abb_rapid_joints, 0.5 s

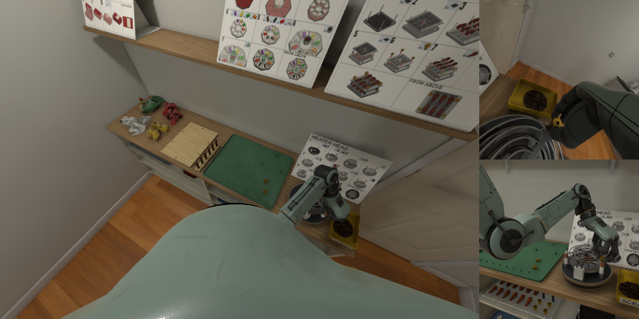R joints 52 16 92 -39 -105 81, 286 -470 1013, 0 0 -100, -81 -58 0, 15, tips 19 38 148, 31 71 150, 7 73 149, -13 51 68. Torso joints 839. Base. Camera 102 -7 1807, 56 -5 -83, -10 -100 0
MoveAbsJ [52.3,15.6,92.4,-38.8,-105.4,80.6], vmax, fine, tool0;
g_MoveTo 15.1;
Set_thumb [19.2,37.7,148.3];
Set_index [31.3,71.2,150.4];
Set_middle [7.5,72.7,149.2];
Set_ring [-13.4,51.1,67.8];
Set_torso [839.1];
Set_base [0.0,0.0,0.0];

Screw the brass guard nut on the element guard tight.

MoveAbsJ [54.7,8.8,101.8,-33.4,-92.2,58.0], vmax, fine, tool0;
g_MoveTo 18.8;
Set_thumb [18.8,35.4,148.7];
Set_index [31.4,73.6,150.5];
Set_middle [7.4,74.6,149.1];
Set_ring [-13.4,50.1,67.8];
Set_base [-0.1,0.0,0.0];
